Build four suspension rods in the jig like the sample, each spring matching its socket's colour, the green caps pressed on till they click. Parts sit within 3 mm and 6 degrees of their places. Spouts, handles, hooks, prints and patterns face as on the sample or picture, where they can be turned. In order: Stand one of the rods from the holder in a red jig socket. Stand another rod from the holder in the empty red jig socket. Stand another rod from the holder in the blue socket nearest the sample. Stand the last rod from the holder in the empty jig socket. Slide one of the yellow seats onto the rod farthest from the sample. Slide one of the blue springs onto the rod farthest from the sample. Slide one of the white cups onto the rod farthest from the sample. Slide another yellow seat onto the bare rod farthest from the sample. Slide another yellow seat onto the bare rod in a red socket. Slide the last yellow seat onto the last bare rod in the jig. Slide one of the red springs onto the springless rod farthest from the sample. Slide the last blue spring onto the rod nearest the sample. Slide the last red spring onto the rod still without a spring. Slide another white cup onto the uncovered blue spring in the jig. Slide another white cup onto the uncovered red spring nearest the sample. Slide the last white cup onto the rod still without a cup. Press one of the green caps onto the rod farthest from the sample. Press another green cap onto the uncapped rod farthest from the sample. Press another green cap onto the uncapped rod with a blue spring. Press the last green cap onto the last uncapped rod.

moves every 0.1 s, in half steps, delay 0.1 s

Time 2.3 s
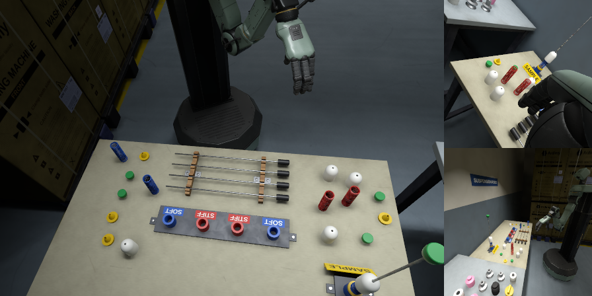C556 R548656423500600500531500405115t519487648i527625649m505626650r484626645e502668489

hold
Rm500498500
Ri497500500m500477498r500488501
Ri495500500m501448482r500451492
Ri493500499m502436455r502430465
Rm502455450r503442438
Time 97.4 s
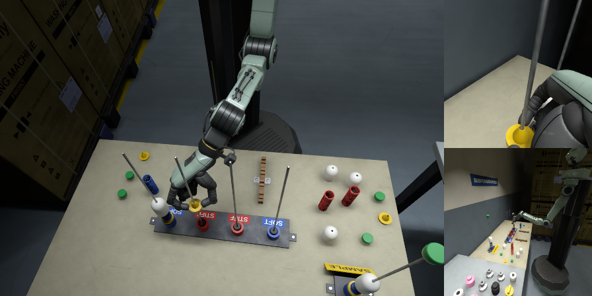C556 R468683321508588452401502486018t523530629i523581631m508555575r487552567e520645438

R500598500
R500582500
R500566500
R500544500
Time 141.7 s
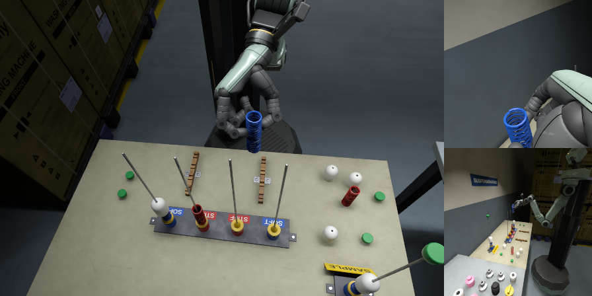C556 R512603327527567431407500464012t522534629i523577630m508554575r487551567e528640425

R534464483
R517482491
hold
R500498500
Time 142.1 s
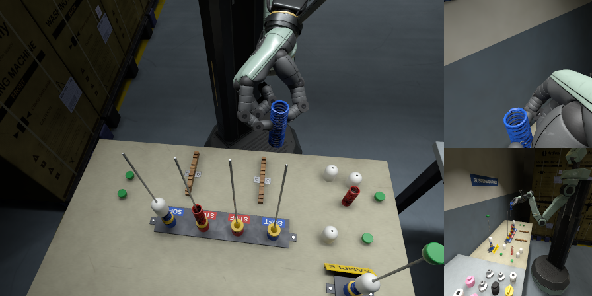C556 R518597324529567432408500461012t522534629i523577630m508554575r487551567e529637420

hold
R501498496
R509500478502500500500
R518500459
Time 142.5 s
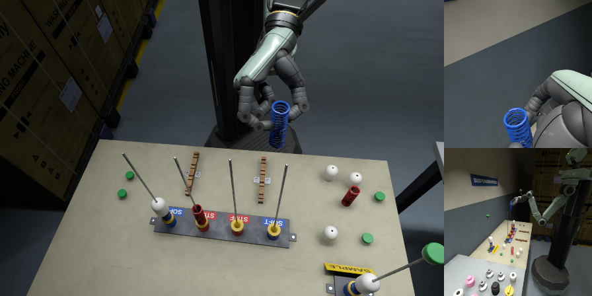C556 R519597322529567432408500461012t522534629i523577630m508554575r487551567e530636418

R523504450502500502500
R521510454
R512522474
R503536491500500500500
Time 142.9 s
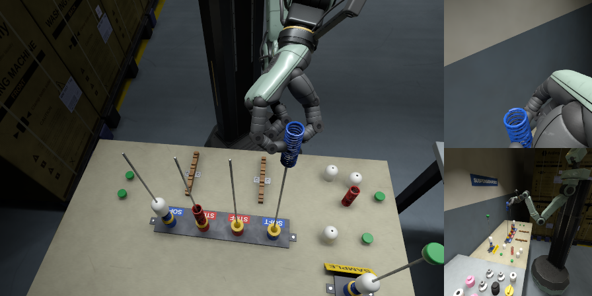C556 R523600313529568433408500461012t522534629i523577630m508554575r487551567e532634415

R500556500
R500574502
R500592502
R500604500
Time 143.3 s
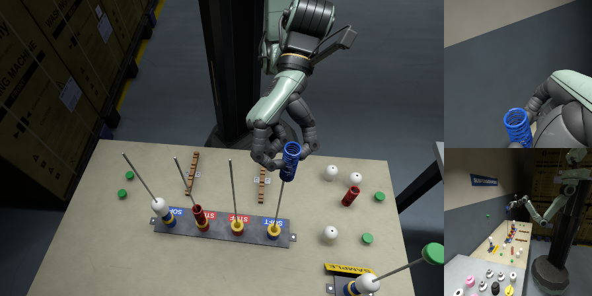C556 R523616313529569433408500461012t522534629i523577630m508554575r487551567e532640427

R500608500
R498606502
R498608502
R500608502
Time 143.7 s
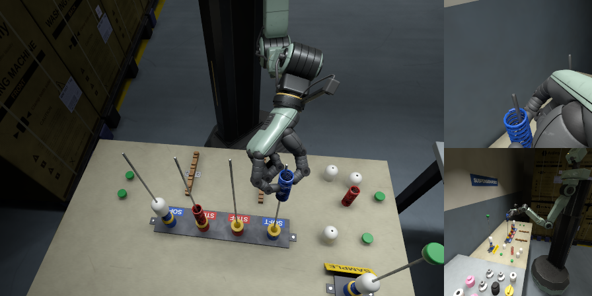C556 R523640313529568433408500461012t522534629i523577630m508554575r487551567e531646441

R500608502
R500608500
R498608500
R500608502
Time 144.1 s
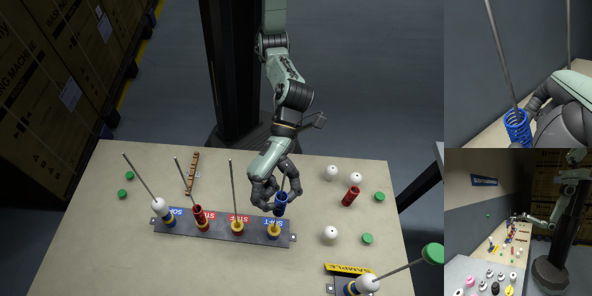C556 R523661313529568433408500461012t522534629i523577630m508554575r487551567e531648448

R500606502
R500600500
R500582500
R498560500
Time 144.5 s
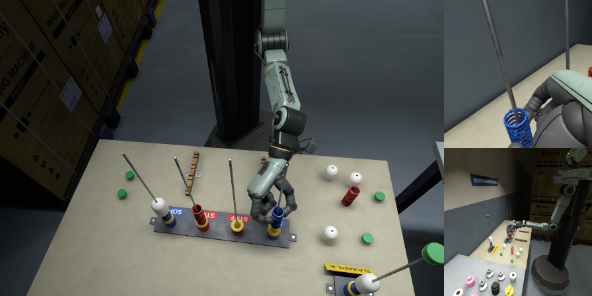C556 R523685313529568433408500461012t522534629i523577630m508554575r487551567e531649452

R498544500
R500532500
R500516500
hold
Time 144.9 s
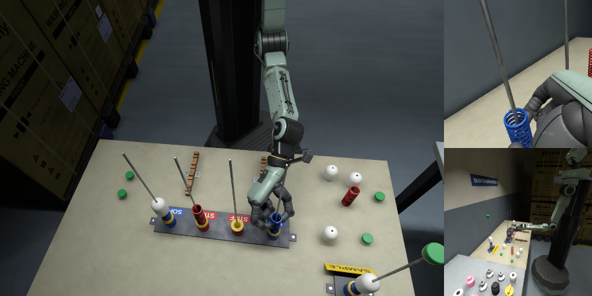C556 R523694313529568433408500461012t522534629i523577630m508554575r487551567e531649451

hold
hold
hold
R500500500500498500500t501504499i501495499
Rt500501500i500499500
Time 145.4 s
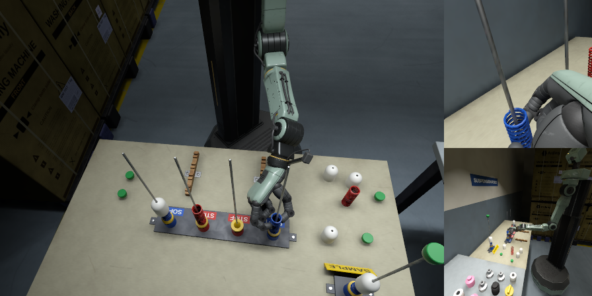C556 R523694313529568433408500460012t523534629i523577631m508554575r487551567e531649451

R500500500500496500500t500499500i500501500
R499500504
R491500522500498500500t500499499i500500499
R486500541t500499500i500501500
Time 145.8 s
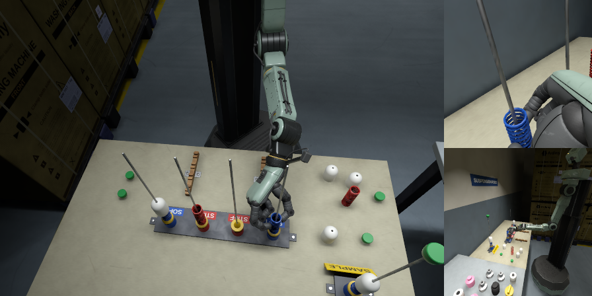C556 R523694314530568434409500459014t523533629i523579631m508554575r487551567e530649452

R492500550500494500500t500495501i500504499
R504500550500488500500t499495500i499506500m500499506r500498505
R524502553500478500500t499497500i499504500m500499507r500497507
R545504556500470500500m500500507r500498509
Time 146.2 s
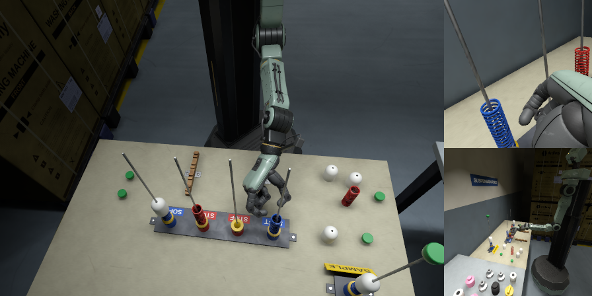C556 R524694326537569437414500450021t522528629i523584630m508553580r487549572e530650466

R557504552498466498500m500500507r500499507
R565504542498464498500m500500506r500500505
R574508531500464498500m500499505
R580512520500464498500
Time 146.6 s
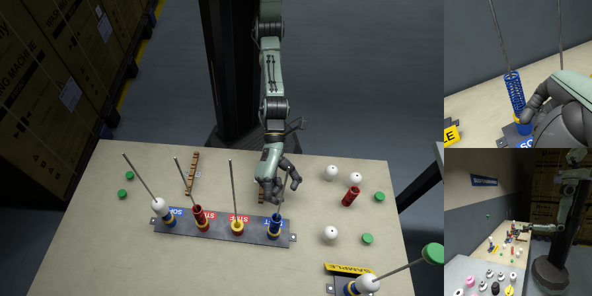C556 R539695337552568448430500429021t522528629i523584631m508553588r487548579e530650475

R578512508500462498500
R573512501500462498500
R564510496500462498500
R554510494500462500500
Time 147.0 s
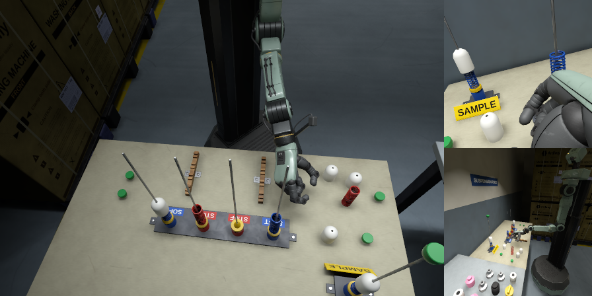C556 R556698339565568465452500412021t522528629i523584631m508552589r487549579e530650472

R545508493500464500500
R540508494502464498500
R535506492502462498500
R533506493500462498500
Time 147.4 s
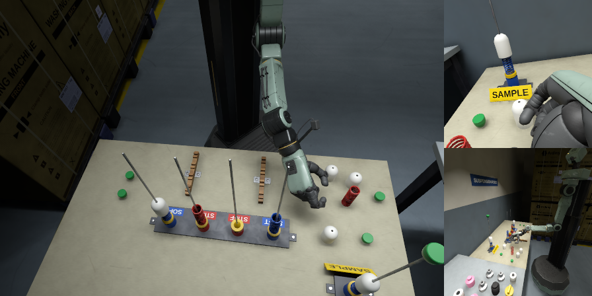C556 R565700338572567484478500402021t522528629i523584631m508552589r487549579e530650462

R534508495500464500500
R536510494500468500500
R534510497502476500500
R530510499502484500500
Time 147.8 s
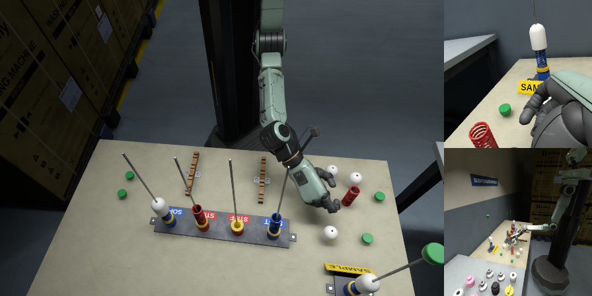C556 R573702338574567502502500400021t522528629i523584631m508552589r487549579e529648451

R518506501
R504502501500498500500
hold
hold
